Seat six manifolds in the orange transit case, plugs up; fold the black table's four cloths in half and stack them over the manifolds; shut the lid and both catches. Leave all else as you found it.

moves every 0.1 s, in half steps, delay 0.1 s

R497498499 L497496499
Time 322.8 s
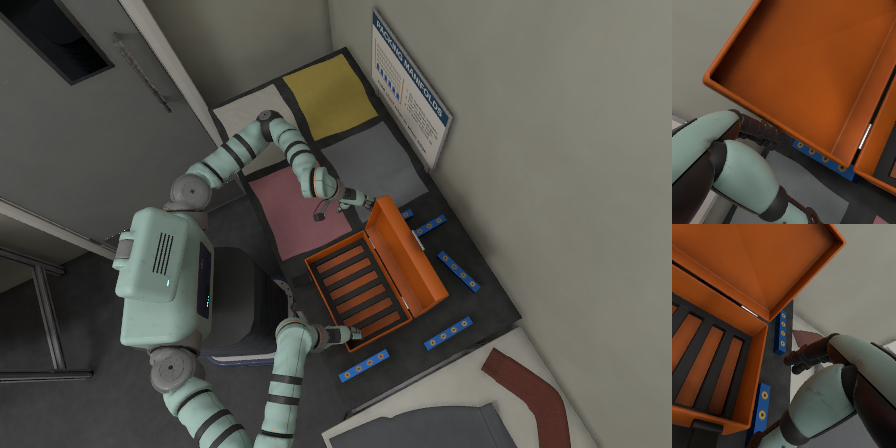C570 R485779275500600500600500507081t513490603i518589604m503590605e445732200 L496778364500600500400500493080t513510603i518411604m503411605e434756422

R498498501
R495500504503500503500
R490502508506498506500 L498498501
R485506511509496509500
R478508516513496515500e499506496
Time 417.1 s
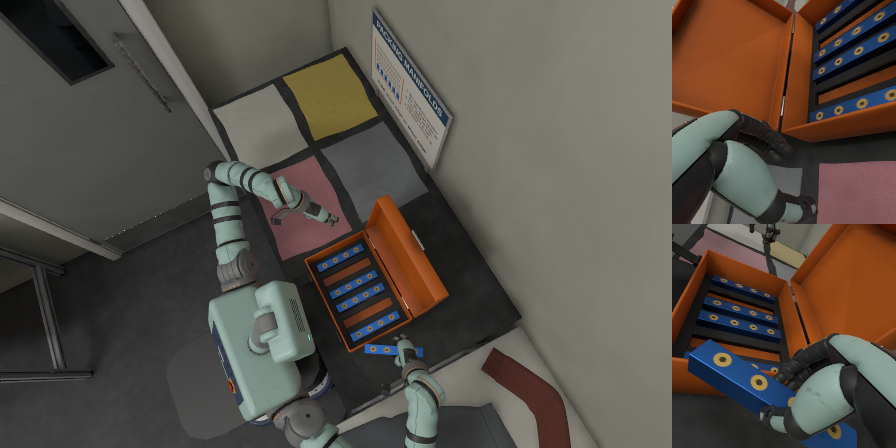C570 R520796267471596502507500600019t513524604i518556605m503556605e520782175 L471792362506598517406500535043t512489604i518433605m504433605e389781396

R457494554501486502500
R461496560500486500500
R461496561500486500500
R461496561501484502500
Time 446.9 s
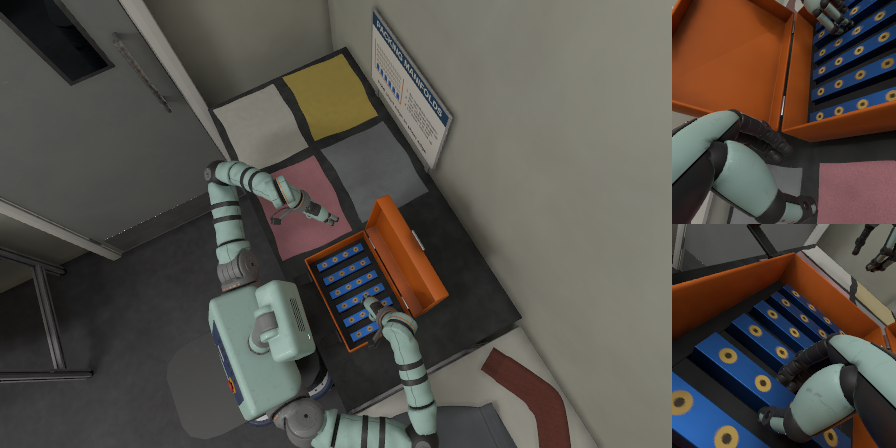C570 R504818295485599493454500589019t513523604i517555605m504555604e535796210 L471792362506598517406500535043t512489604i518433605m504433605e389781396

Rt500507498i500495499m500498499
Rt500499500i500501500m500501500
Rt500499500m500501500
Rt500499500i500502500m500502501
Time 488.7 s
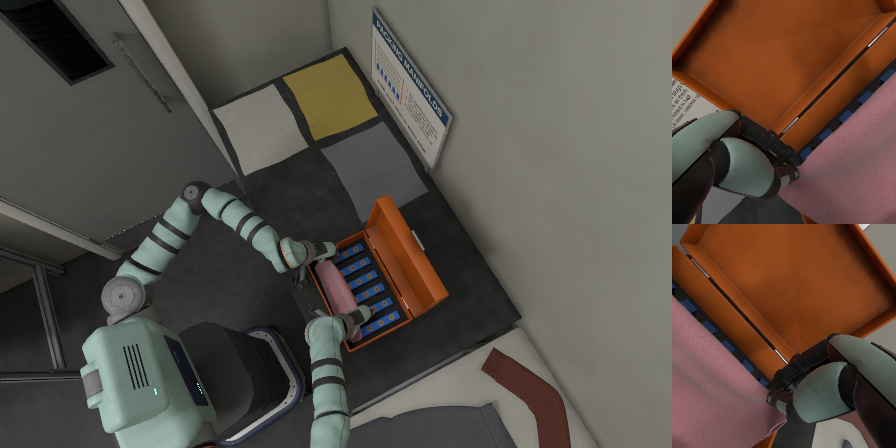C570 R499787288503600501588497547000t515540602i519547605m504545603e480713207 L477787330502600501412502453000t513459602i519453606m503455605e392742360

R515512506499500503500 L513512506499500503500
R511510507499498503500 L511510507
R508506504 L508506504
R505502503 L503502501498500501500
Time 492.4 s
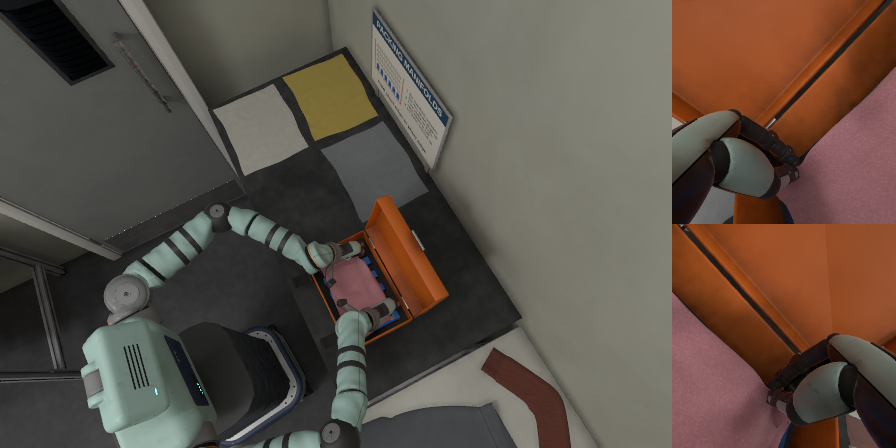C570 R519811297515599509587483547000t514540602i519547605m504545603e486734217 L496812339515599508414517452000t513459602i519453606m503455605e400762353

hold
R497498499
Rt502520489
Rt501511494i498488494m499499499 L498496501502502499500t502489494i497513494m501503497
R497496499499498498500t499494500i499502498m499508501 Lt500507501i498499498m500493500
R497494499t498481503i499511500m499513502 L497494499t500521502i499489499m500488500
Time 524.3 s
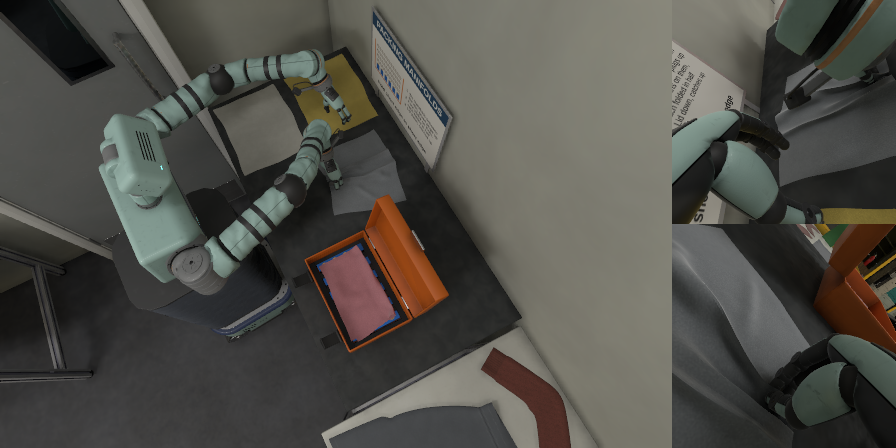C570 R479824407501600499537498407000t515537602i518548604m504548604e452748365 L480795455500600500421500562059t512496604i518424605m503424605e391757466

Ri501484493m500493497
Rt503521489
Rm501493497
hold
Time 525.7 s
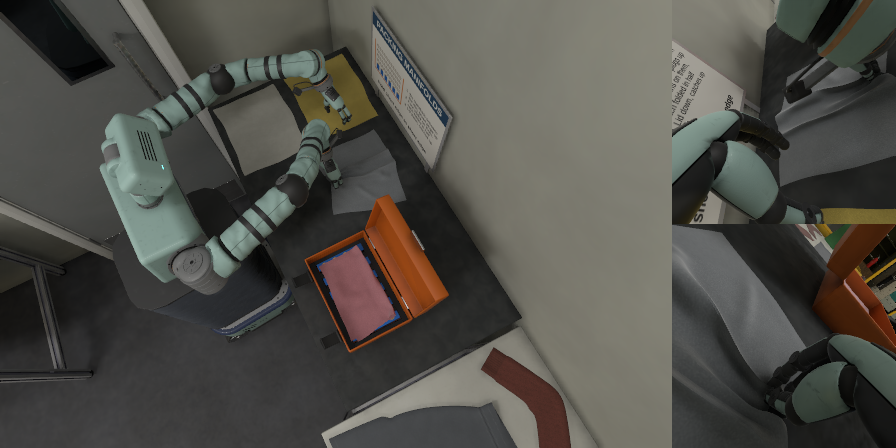C570 R478822407501600500539499408000t516538602i520548605m504541602e453745364 L480795455500600500421500562059t512496604i518424605m503424605e391757466

R476490485m500497499
R473492482
R468494479500498500500t500522488
R465494478t500522488
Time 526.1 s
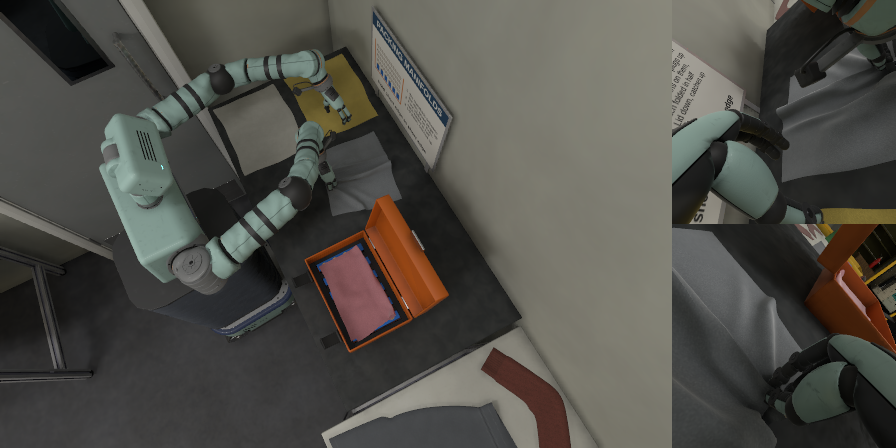C570 R473820404501600500540500409000t516538602i520548605m503540602e456742361 L480795455500600500421500562059t512496604i518424605m503424605e391757466

R463494479
R463494479499500503500 L498496494
R463496479t500523488 L497498492500502500500
R465496478 L499500484500504500500
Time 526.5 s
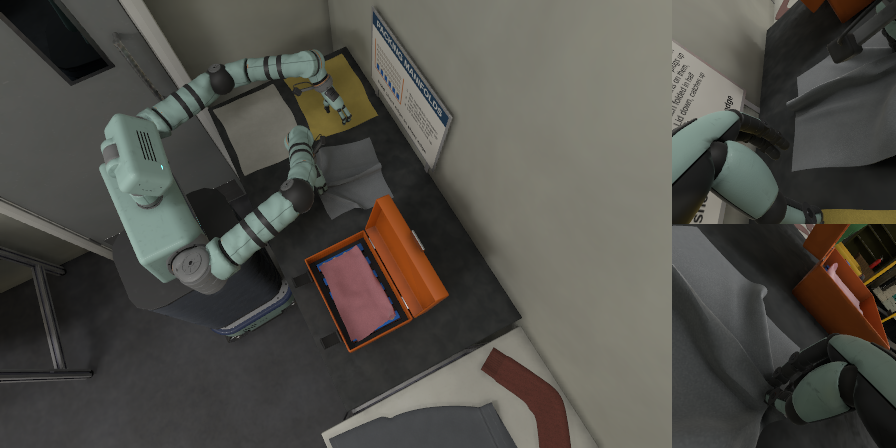C570 R465819400500600500541500409000t516539602i520548605m503541602e458739358 L480795454500600500421500562059t512496604i518424605m503424605e391757466

R465494478500500500500i496481491 L498502475500506500500
R465494478m501496498 L499502466500508500500
R465496478t500523487i496480491 L499502458500510500500
R463496479498498501500 L499504454500510500500
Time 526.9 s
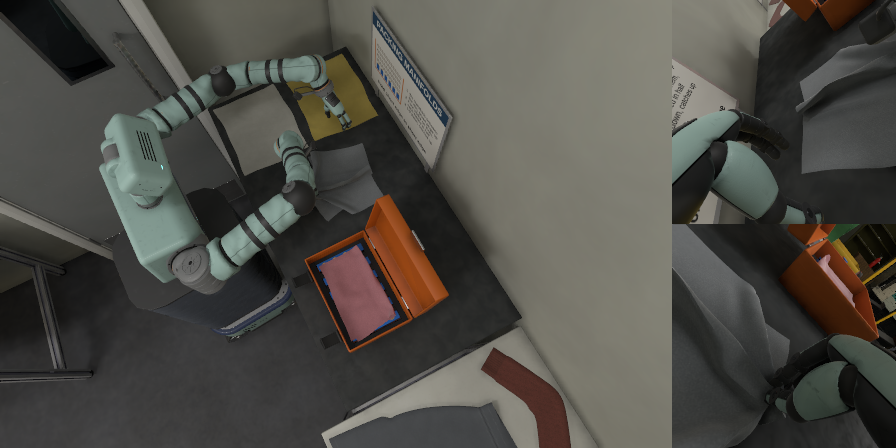C570 R457819395501600500541500409000t516539603i519549605m504541602e459738356 L480796449500600500425500566059t512496604i518424605m503424605e392758465

R463494479m500496498 L500506456500510500500
R466494480 L498506456500512500500
R466496480 L497504454500512500500
R463496479e506508494 L499504454500510500500
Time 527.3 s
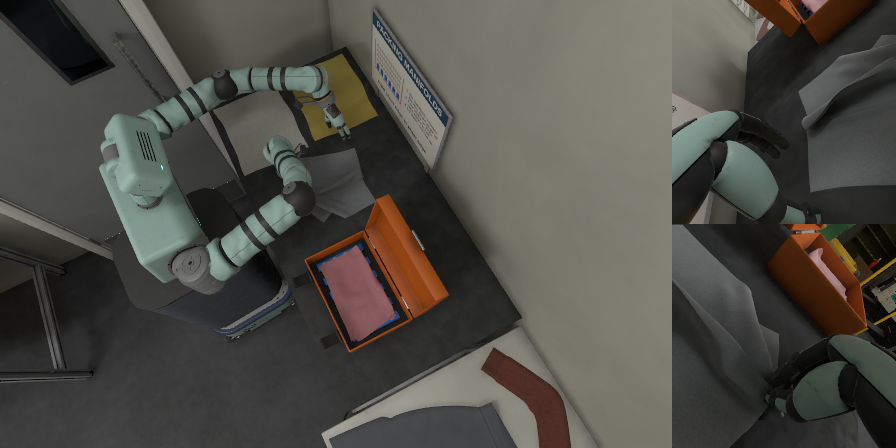C570 R450818391501600500542500409000t517539603i520549606m504541602e460737355 L481798439500600500431500572059t512496604i518424605m503424605e394759463

R463494479 L500504456500510500500
R465494478501498502500 L500504456500510500500
R464494480 L498504456499512498500
R466496482 L497504454499512498500e513500483
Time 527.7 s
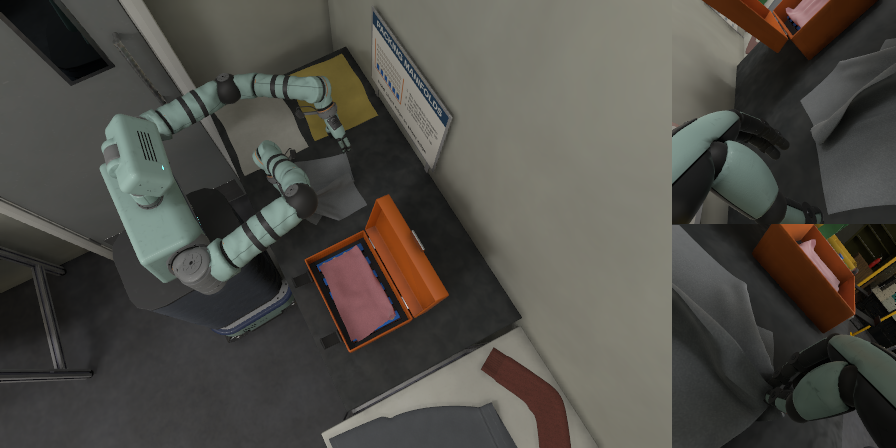C570 R442818387500600501543500410000t517539603i520549606m504541602e461737353 L481799430500600500437500578059t512496604i518424605m503424605e396761460

R471496482 L498504456500510500500
R478496486 L500504456500510500500
R487498492 L500506456500510500500
R494498496 L499504460500510500500
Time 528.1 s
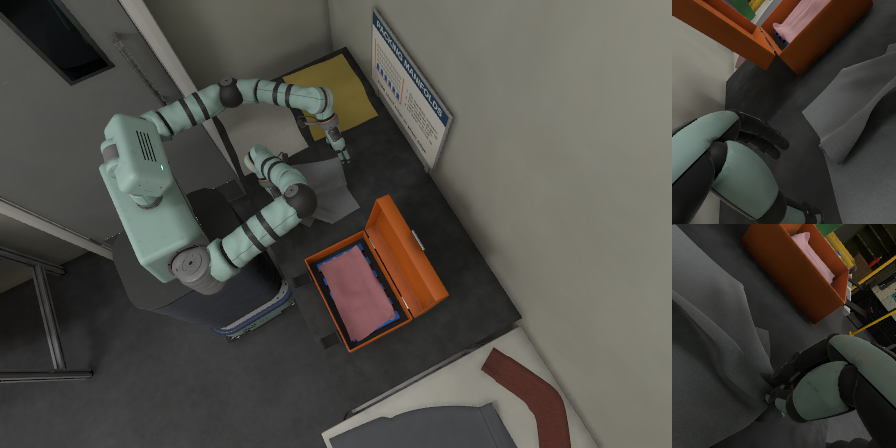C570 R436817384500600500543500410000t517539603i520549606m504541602e461738354 L481801420500600500443500582059t512496604i518424605m503424605e399761456

R497498497 L499502466500508500500
L498502475500506500500
L497500484500504500500
L497498491
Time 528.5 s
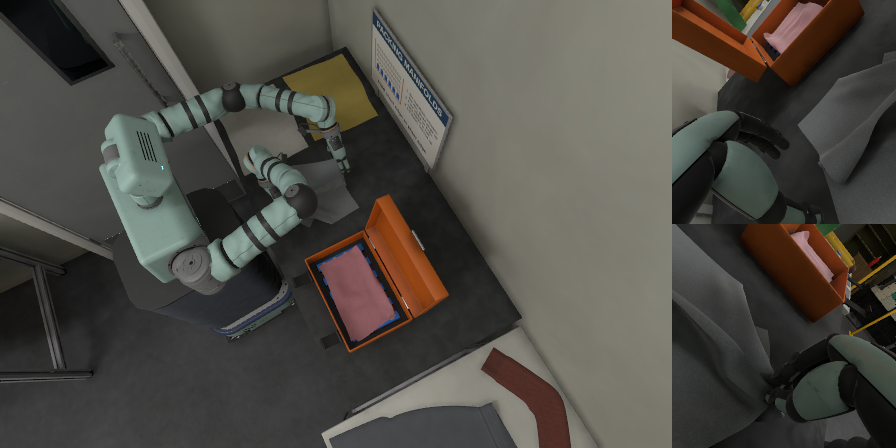C570 R436817383500600500543500410000t517539603i520549606m504541602e461738354 L481802414500600500448500586059t512496604i518424605m503424605e401762453

hold
hold
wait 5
R497496499501500497500 L499500492497500497500i500501500m500501500
R497496499503498497500 L501506483491498492500t500498500i500502500m500502500
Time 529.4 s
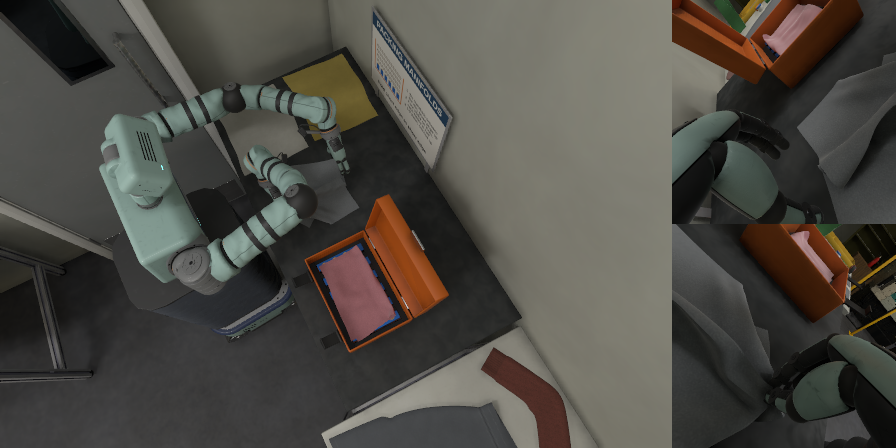C570 R436817383500600500543500410000t517539603i520549606m504541602e461738354 L482802413500600500448501586059t512496604i518424605m503424605e401762452

R497498497508498497500 L503512472483494487500t500495500i500504500m500501500
R499498496511498496500 L504516463478492484500t500497500m500502500
R499498496515496493500 L505516458475492483500t500495500i500504500m500502500
R497496497515494493500 L507518458473492482500t501488499i499508500m500505499
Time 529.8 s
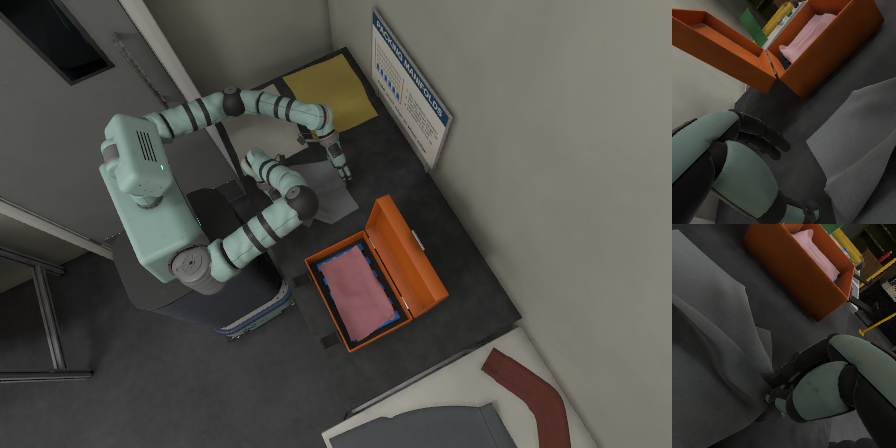C570 R436817383503600507545505411000t516539603i520549606m504541602e462738352 L483806406510599486446517582053t513493604i518428605m503426605e399768453

R497496497515494493500 L507520458475492481500t500498500i500502500m500504500
R497498499516496492500 L505520458475492481500t500494500i500505500
R497498497515496495500 L504520461478492484500t500504500i500499500m500502500
R499498496511496496500 L504520467483492487500i500499500
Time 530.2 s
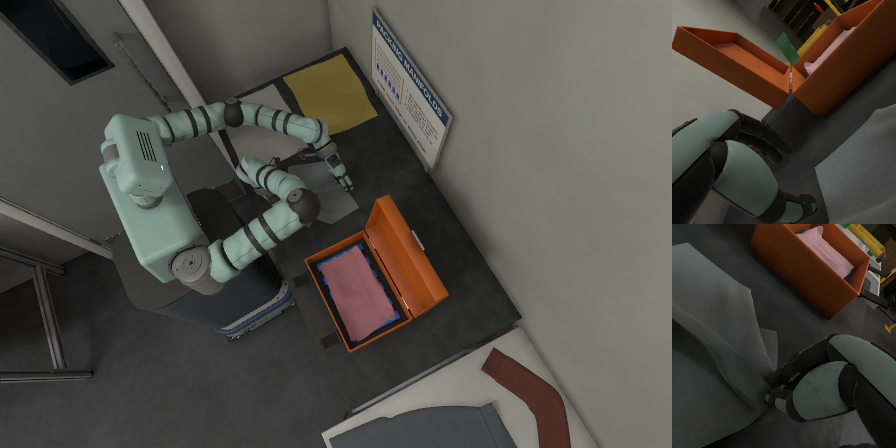C570 R436817383508598519549513414000t517539603i520549606m504541602e463738350 L485810396524592469445540573042t513487604i518433605m503430605e395781452

R499498498509498495500 L502522474491496492500
L501526483497500497500
R497498499502498499500 L499524485
L501522489
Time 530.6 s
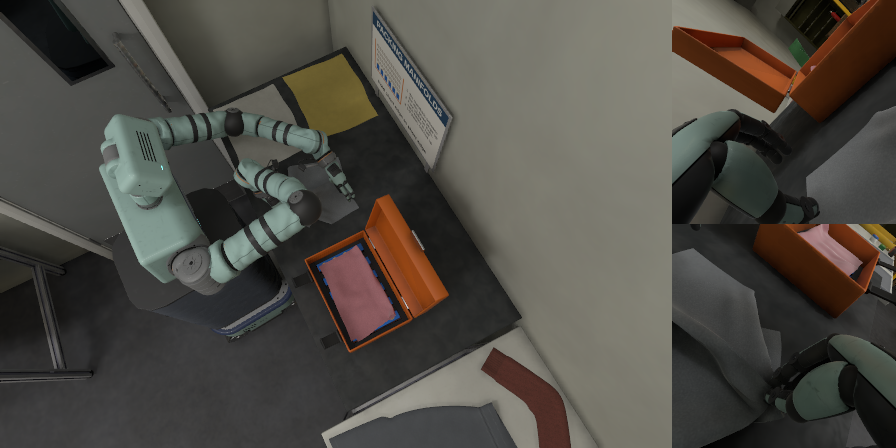C570 R436817383510596524551516415000t517539603i520549606m504541602e463738349 L487816391530588464445547569046t513490604i518432605m503431605e394788448

L499516492
L498512494
L500506494
L501504491
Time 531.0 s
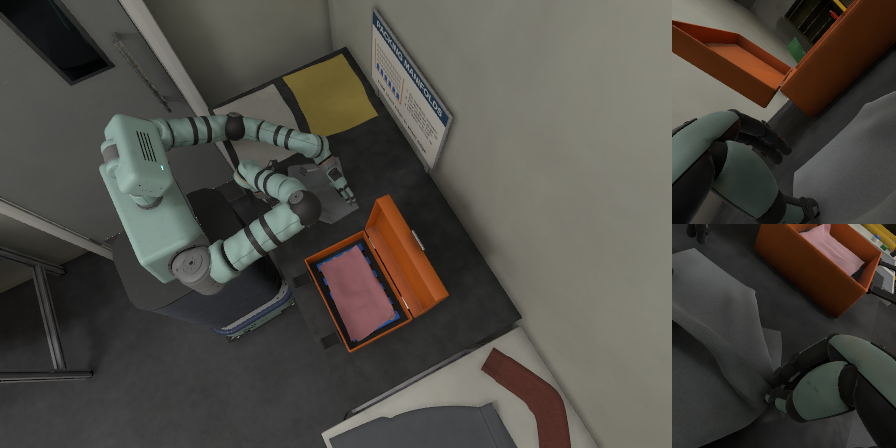C570 R436817383510596525551517416000t517539603i520549606m504541602e464738349 L487820390530588464445547569046t513491604i518432605m503431605e394791445

L502504487
L505504484t500498501
L507504483t501497501
L506506481t502496501
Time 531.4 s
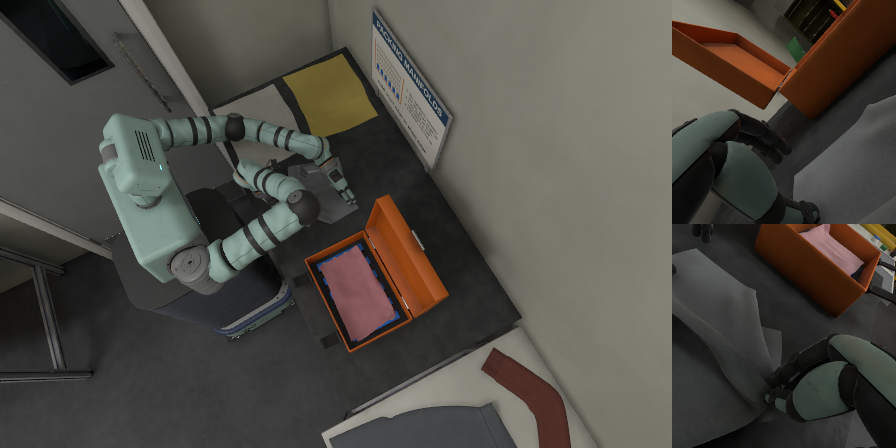C570 R435817384510596525551516416000t517539603i520549606m504541602e463738349 L488820388529589464445546570050t511494604i518432605m503431605e395790444

L506508479497500499500t502493501
L508508478t503492501
L508508478t504491501
L506508481t505491500
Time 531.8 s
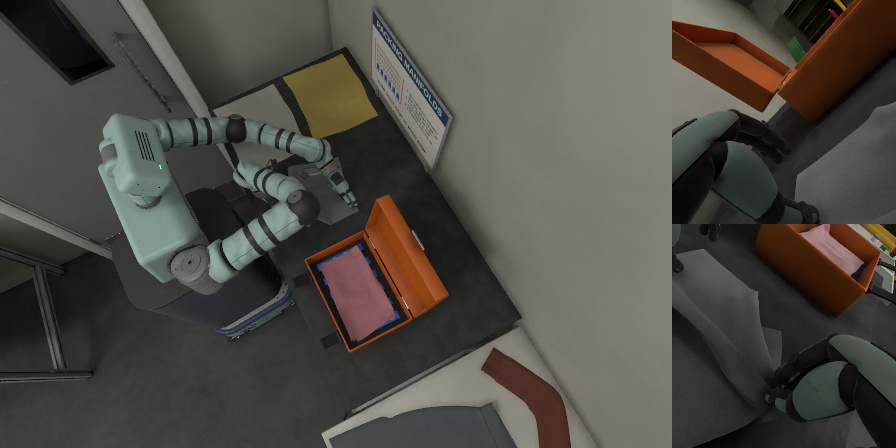C570 R435817384510596525551516416000t517539603i520549606m504541602e463738349 L489819386529589464445546570049t510493605i518432605m503431605e396789442

L506506479t505492500
L506506479t505493500
L506502481
L504502482t504497500
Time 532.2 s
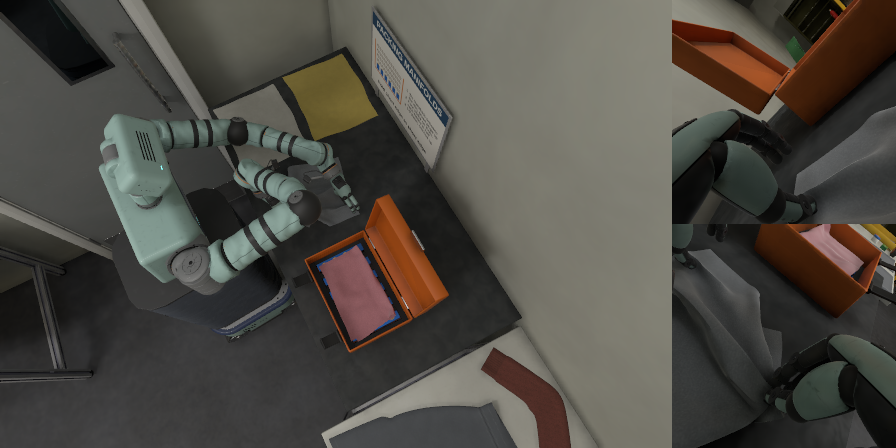C570 R436817383510596525551516416000t517539603i520549606m504541602e464738349 L490820383529589464445546570043t513487604i518432605m503431605e398789439

L503500484
L504498486t502500500
L503494489t501501500
L499488492t500502500
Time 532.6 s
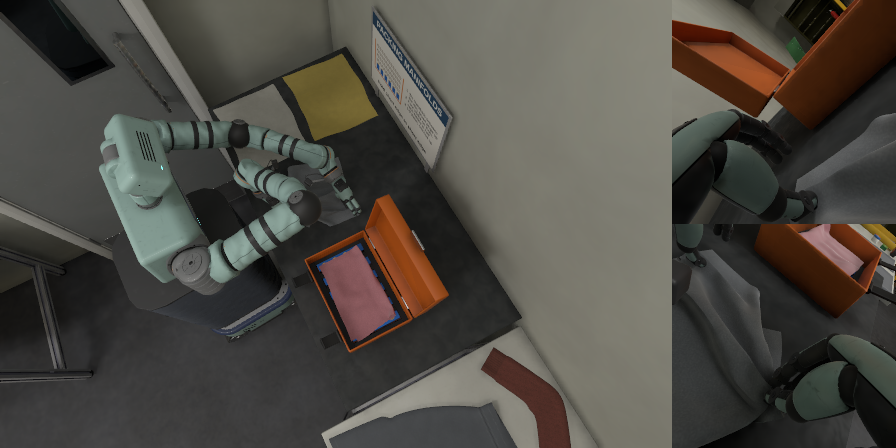C570 R436817383510596525551516416000t517539603i520549606m504541602e464738349 L492820380529588464445547569042t515486604i518432605m503431605e399789437

L496482499t499502500e503488509
R497496499 L494478506t498503500e501486516
L492474513t498503500e499490515
L491470516500500500500t498502500
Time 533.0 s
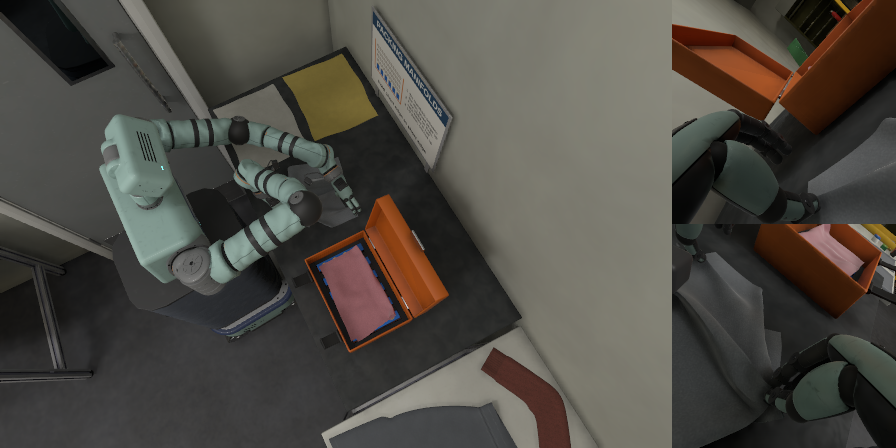C570 R436817383510596525551517416000t517539603i520549606m504541602e464737349 L491817380530588464445547569044t514488604i518432605m503431605e399787439

L490472520503500501500
L489476523506502504500
L485480530511506507500
L482484540516508511500
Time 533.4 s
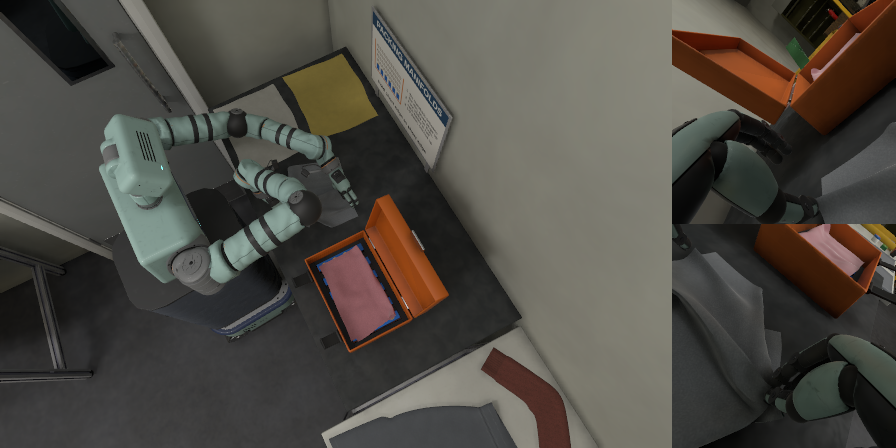C570 R436817383510596525551517416000t517539603i520549606m504541602e463737349 L489812386527590466445543571045t513490604i518432605m503431605e398784444

L479486543520510515500
L479488543520510515500
L479490545520510515500
L480490542520510515500
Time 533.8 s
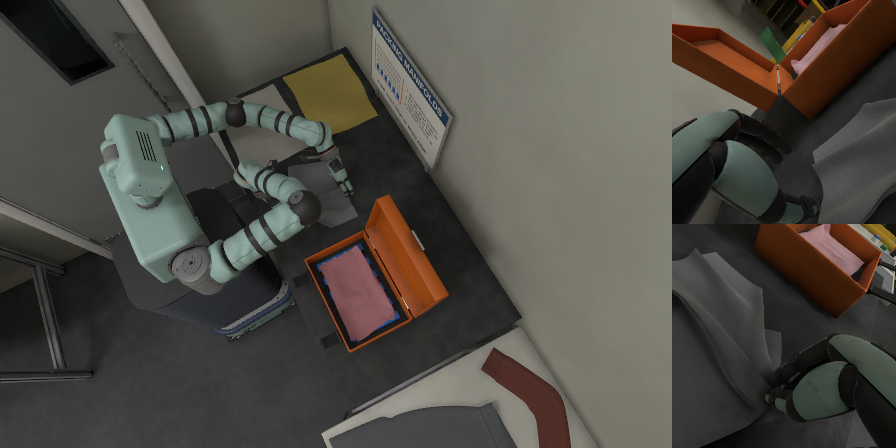C570 R436817383510596525551517416000t517539603i520549606m504541602e463737349 L485810396516596478447527580045t513490604i518432605m503431605e399777449

L484492533516508511500
L488494521511506509500
L493494511
L496496501503500501500
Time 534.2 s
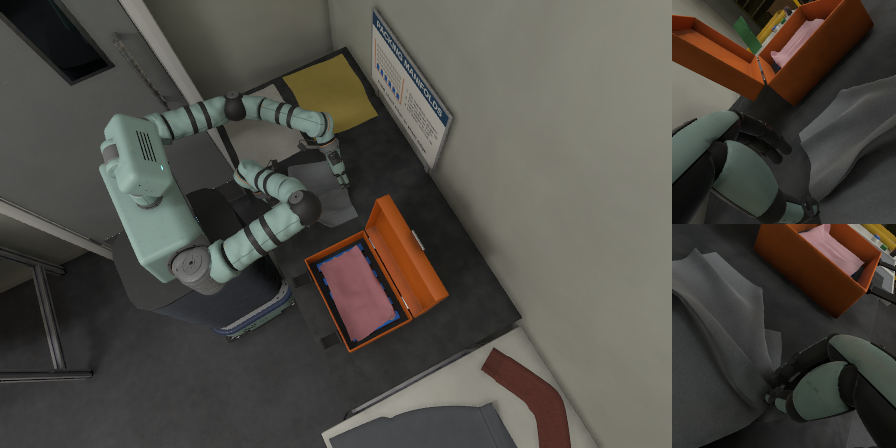C570 R436817383510596525551517416000t517539603i520549606m504541602e463737349 L482809403508599488450515585045t513490604i518432605m503431605e399771451

hold
hold
L497502497497502499500
L494510496497504499500
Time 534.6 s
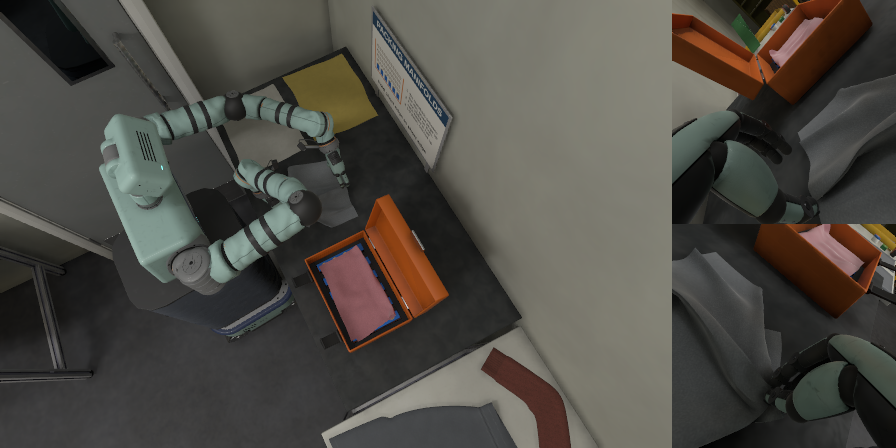C570 R436817383510596525551517416000t517539603i520549606m504541602e463737349 L482809403508599488450514585045t513490604i518432605m503431605e400771451

L494520494497508499500
L491526492495510497500
L491528491493510498500
L490528489495510497500
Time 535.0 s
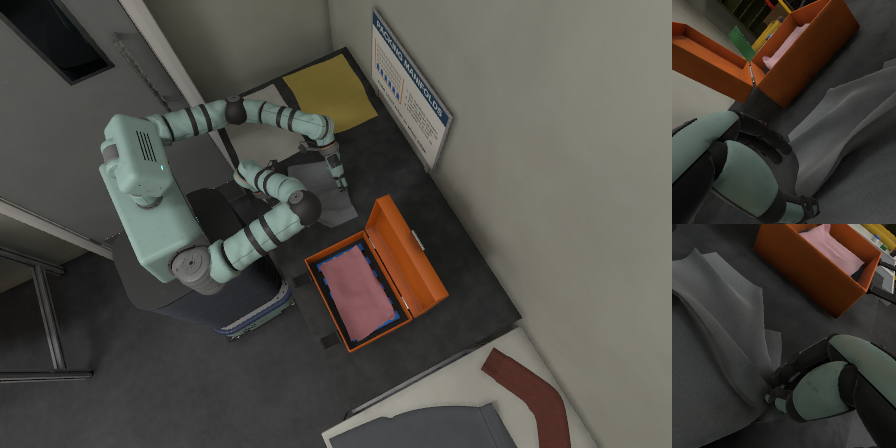C570 R436817383510596525551517416000t517539603i520549606m504541602e463737349 L481814401508598484455518588045t513490604i518432605m503431605e399775450

L493522492497508497500
L496518493497506499500
L496516495
L497514499
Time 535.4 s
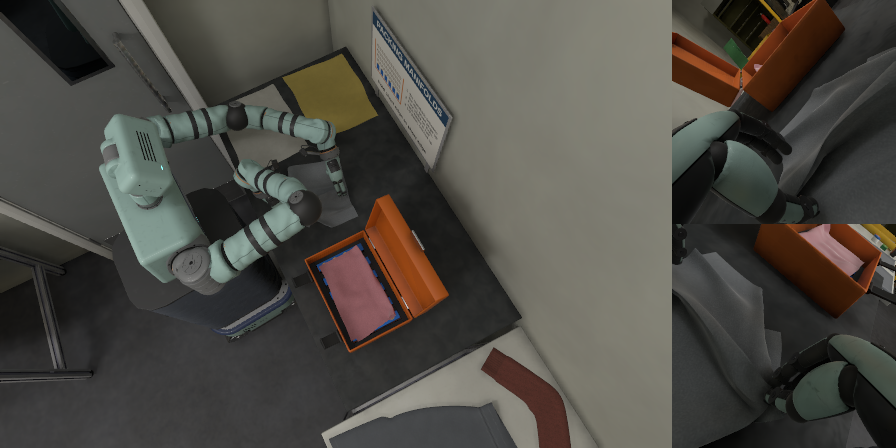C570 R436817383510596525551517416000t517539603i520549606m504541602e463737349 L480820400508598481461521590045t513490604i518432605m503431605e399779447

L497508499
L497502499
L497500499
Lt500498500i500502500m500502500
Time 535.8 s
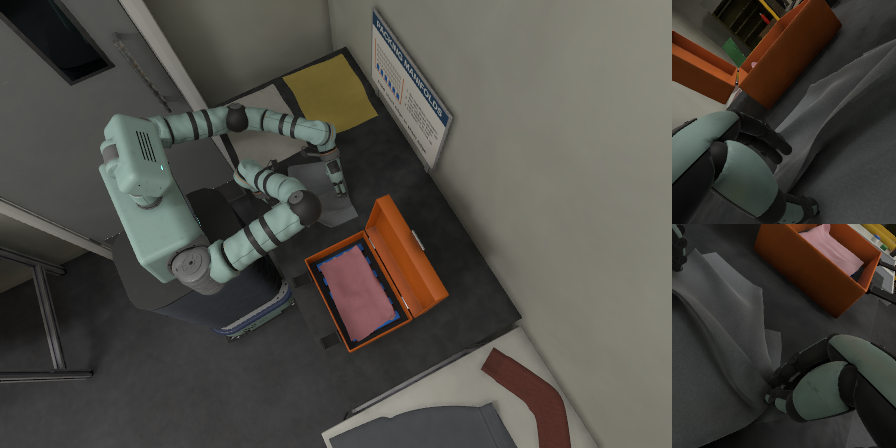C570 R436817383510596525551517416000t517539603i520549606m504541602e463737349 L480822400508598481461521590045t513490604i518432605m503431605e399780446

L499500498t500495500i500503500m500501500
Lt500498500i500502500m500502500
Lt500495500i500502500
L499500496t500485498i500509499m500505499
Lt500498500i500501500m500501500
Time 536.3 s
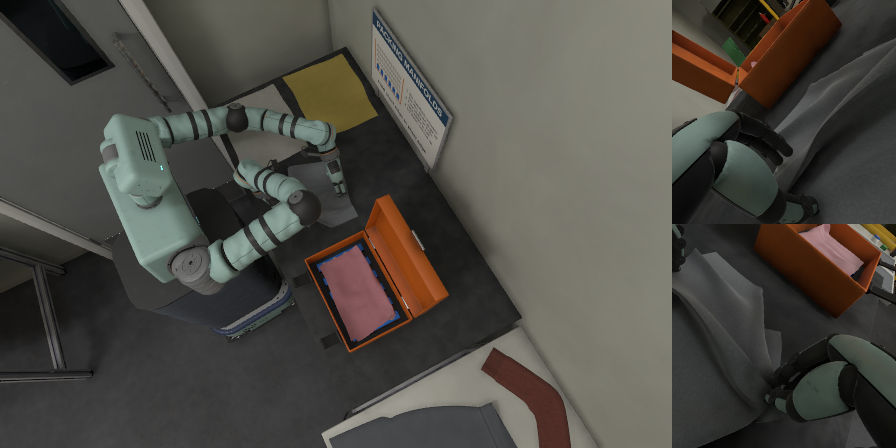C570 R436817383510596525551516416000t517539603i520549606m504541602e463737349 L480822400508598481460520590043t513489604i518434605m503433605e399780446

Lt500488498i500508499m500505499
Lt500505501i500497501m500500501
Lt499505501
Lt499505501i500497501m500500501
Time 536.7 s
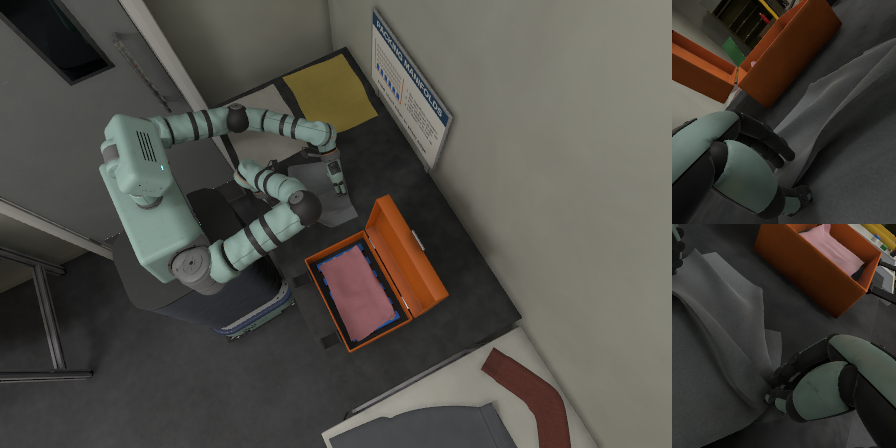C570 R436817383510596525551517416000t517539603i520549606m504541602e463737349 L480822399508598481461520590028t513479604i518440605m503437604e399780446

hold
Lt500499500i500502500
Lt500494499i500505499m500502499
L497498499t500498500i500504500m500503500
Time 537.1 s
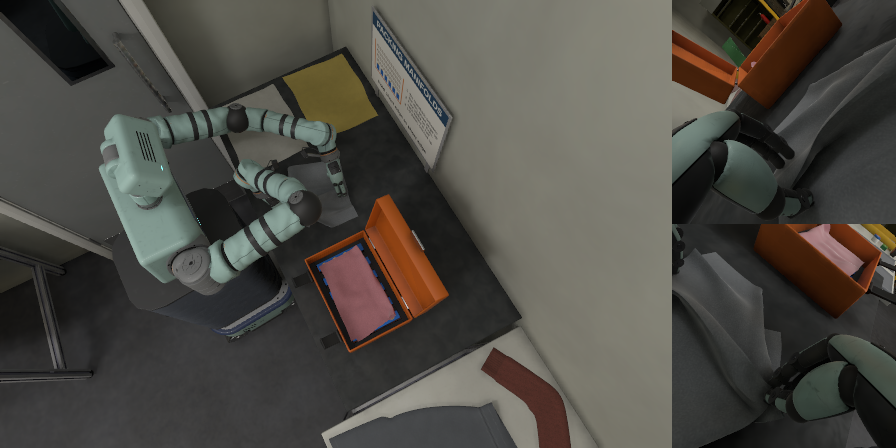C570 R436817383510596525551517416000t517539603i520549606m504541602e463737349 L480822399508598481461520590032t513482604i518438606m503437605e399780446

Lt500496499i500504499m500502499
Lt501487497i500510498m500505499
Lt502477492i499515495m500508497
Lt502476491i499516495m500509498
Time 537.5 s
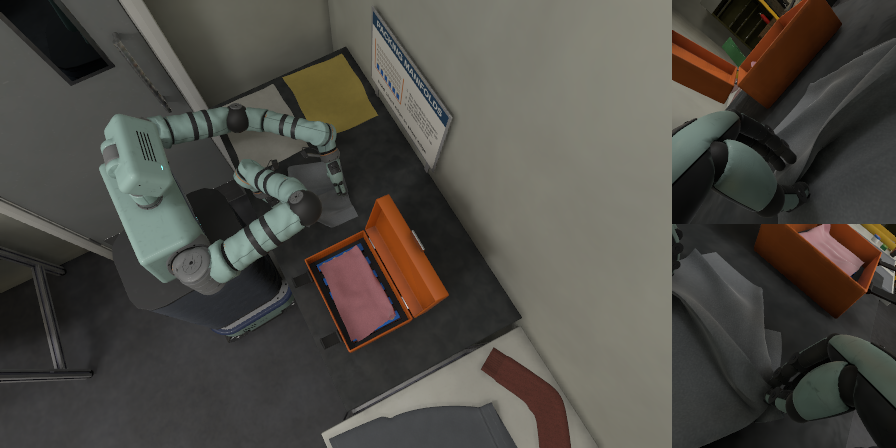C570 R436817383510596525551517416000t517539603i520549606m504541602e463737349 L480822399508598481461521590016t513473603i518447604m503441604e399780446

Li500511496m500507498
Lt502487494i500511496m500506499
Lt502488495i500511496
Lt502486494i499513496m500504500
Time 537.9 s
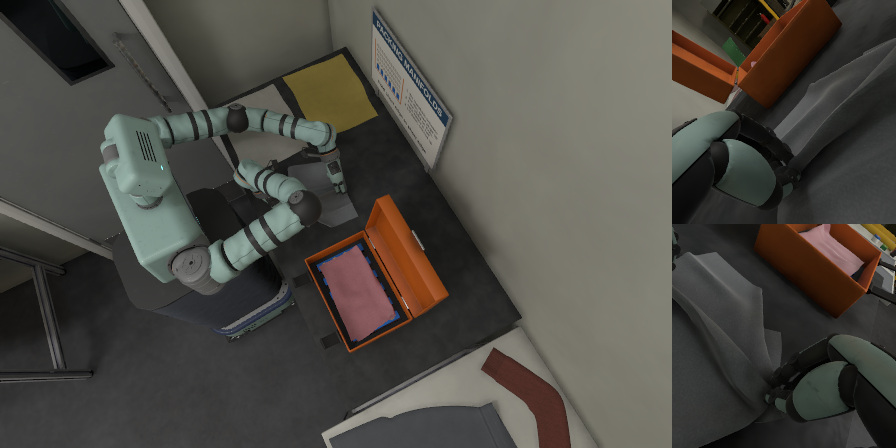C570 R436817383510596525551517416000t517539603i520549606m504541602e463737349 L480822399508598481461521590000t514463600i518451603m503450602e399780446

hold
Lt502484492i499515494m501504499
Lt502484493m501504499
Lt502482491i500516493m500505498
Li500517493m500505499
L499496496t502481491
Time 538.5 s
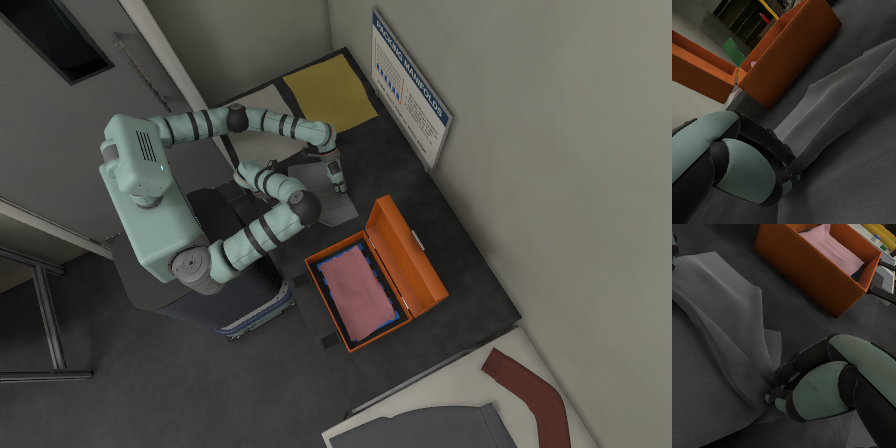C570 R436817383510596525551517416000t517539603i520549606m504541602e463737349 L480822399508598481461521590000t514462601i519453604m504453603e399780446

hold
L497498499t503480490m500505498
Li495516493m500506498
hold
Lt503480489
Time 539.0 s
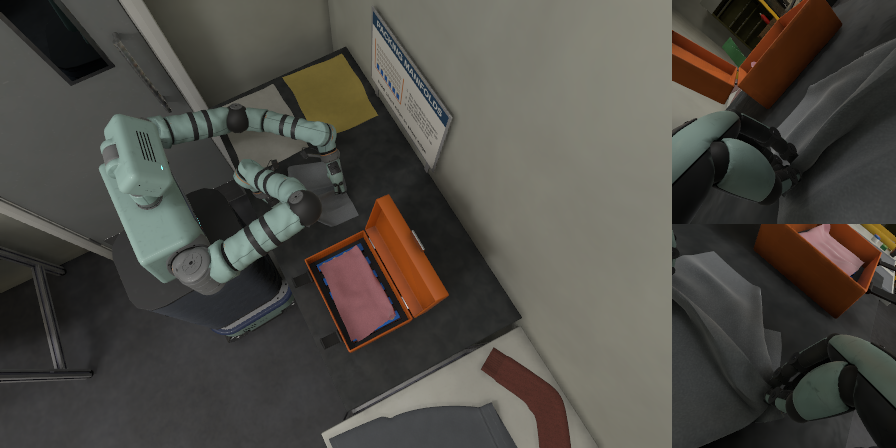C570 R436817383510596525551517416000t517539603i520549606m504541602e463737349 L480822399508598481461521590000t513462602i521454604m503454603e399780446

Lt504479489i497517492m501506497
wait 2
Lt504478489m500507497
Li498518491
R497496499500502500500 L497496499
R497496499498502501500 L497492499t504478488i498519491
